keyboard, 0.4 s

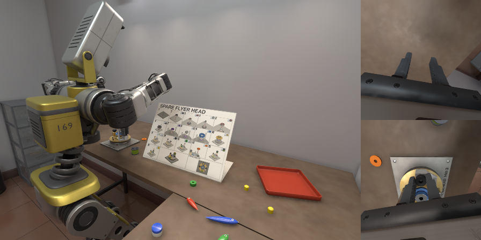R -315 371 995, 0 100 1, -36 1 -93, 22. L -557 306 1284, 0 100 0, -94 0 35, 40. Base. Camera 453, 0 28 96, 100 -1 0

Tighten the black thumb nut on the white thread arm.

R> q1 z15
